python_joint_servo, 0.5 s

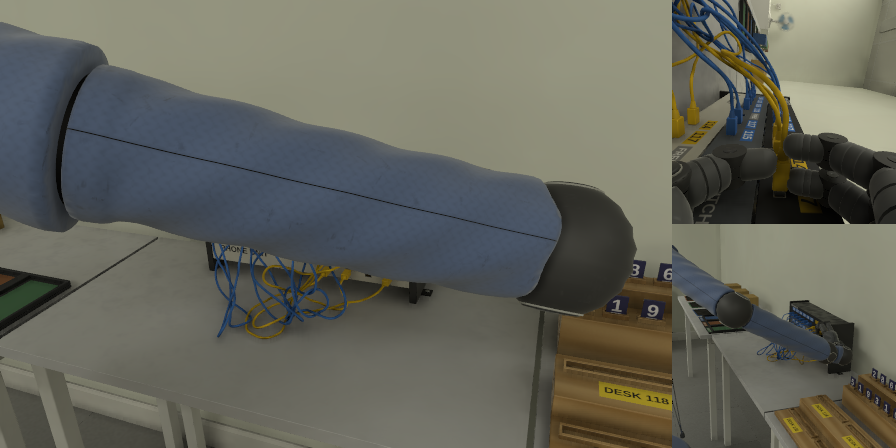R joints 51 64 -78 71 11 78 69, 794 -448 186, 14 99 7, -5 -7 100, 4, tips 0 -16 158, 15 9 159, -15 12 160. Torso joints 718. Base. Camera -197 -680 624, 87 29 -39, 30 -95 -4
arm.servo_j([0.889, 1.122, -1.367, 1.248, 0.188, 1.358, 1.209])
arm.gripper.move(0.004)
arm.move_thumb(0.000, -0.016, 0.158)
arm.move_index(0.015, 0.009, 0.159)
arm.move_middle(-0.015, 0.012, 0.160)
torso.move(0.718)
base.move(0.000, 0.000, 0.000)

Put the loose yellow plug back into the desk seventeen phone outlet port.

arm.servo_j([0.867, 1.116, -1.334, 1.242, 0.194, 1.314, 1.215])
arm.gripper.move(0.000)
arm.move_thumb(0.000, 0.004, 0.145)
arm.move_index(0.015, -0.006, 0.150)
arm.move_middle(-0.015, -0.006, 0.149)
